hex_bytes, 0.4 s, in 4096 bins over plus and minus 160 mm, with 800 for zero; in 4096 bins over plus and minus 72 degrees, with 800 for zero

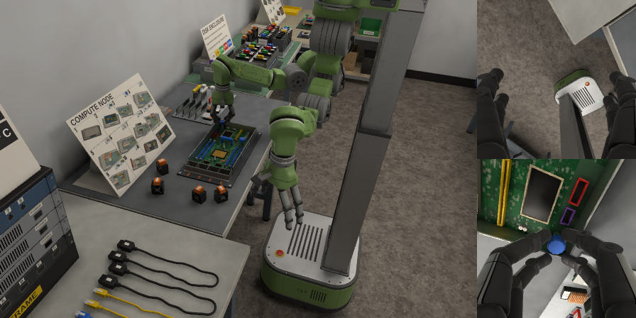R -36 804 1420, 0 100 8, -100 1 -5, 12, tips 19 -14 147, 18 14 146, -18 14 147, -18 -14 146. L 129 684 752, 0 100 0, -58 0 81, 126, tips 18 74 147, 18 -74 147, -18 -74 147, -18 74 147. Base. Camera 863, 2 58 82, 100 -4 0

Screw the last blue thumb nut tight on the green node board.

7F87FD803813807281E73800800800800800800800800800800800800800800800800800800000800800800800800800800800800800800800800800800
